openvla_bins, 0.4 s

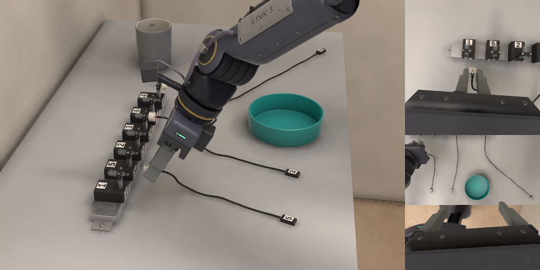R 128 -274 1092, 0 85 53, 7 -53 85, 110. L -76 54 1061, -51 73 45, 15 -44 88, 16. Camera 671, 0 -85 -53

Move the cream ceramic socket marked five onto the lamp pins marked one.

128 128 128 128 128 128 255 116 133 121 128 128 128 1
